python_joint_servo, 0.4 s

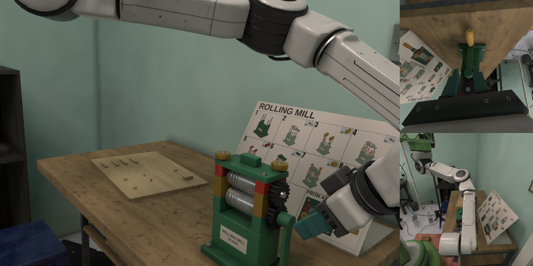R joints 73 86 121 64 -96 -106 168, 307 -449 140, 56 44 -70, -75 62 -22, 31. Torso joints 500. Base. Camera -203 -350 393, 96 17 -23, 18 -98 4
arm.servo_j([1.280, 1.505, 2.107, 1.112, -1.671, -1.850, 2.941])
arm.gripper.move(0.031)
torso.move(0.500)
base.move(0.000, 0.000, 0.000)

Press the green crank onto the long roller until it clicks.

arm.servo_j([1.083, 1.646, 1.933, 1.468, -1.709, -1.737, 2.790])
arm.gripper.move(0.071)
torso.move(0.501)
